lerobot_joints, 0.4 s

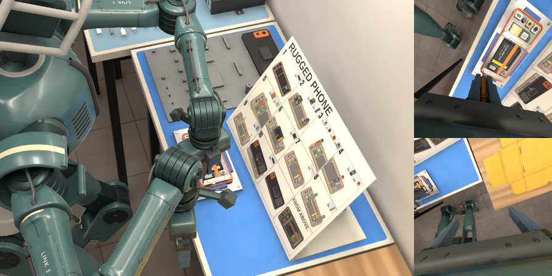R joints 103 81 -72 128 -69 112 -128, 300 -328 254, 0 0 -100, 0 -100 0, 110. L joints 86 3 -92 92 86 -89 -156, 384 -76 81, 0 0 -100, 91 42 1, 12. Torso joints 346. Base. Camera 233 -949 1360, 11 60 -79, 99 -14 2
{"right_j1.pos": 102.5, "right_j2.pos": 81.0, "right_j3.pos": -72.1, "right_j4.pos": 128.1, "right_j5.pos": -68.7, "right_j6.pos": 112.0, "right_j7.pos": -128.4, "right_grip.pos": 100, "left_j1.pos": 86.0, "left_j2.pos": 2.5, "left_j3.pos": -91.6, "left_j4.pos": 91.6, "left_j5.pos": 85.6, "left_j6.pos": -88.5, "left_j7.pos": -156.2, "left_grip.pos": 11, "t1.pos": 346.4, "forward.pos": 0.0, "left.pos": 0.0, "turn_left.pos": 0.0}

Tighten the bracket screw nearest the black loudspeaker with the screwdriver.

{"right_j1.pos": 102.5, "right_j2.pos": 81.0, "right_j3.pos": -72.1, "right_j4.pos": 128.0, "right_j5.pos": -68.7, "right_j6.pos": 112.0, "right_j7.pos": -128.4, "right_grip.pos": 100, "left_j1.pos": 85.3, "left_j2.pos": 2.6, "left_j3.pos": -90.5, "left_j4.pos": 91.4, "left_j5.pos": 85.4, "left_j6.pos": -89.5, "left_j7.pos": -132.2, "left_grip.pos": 0, "t1.pos": 346.4, "forward.pos": 0.0, "left.pos": 0.0, "turn_left.pos": 0.0}
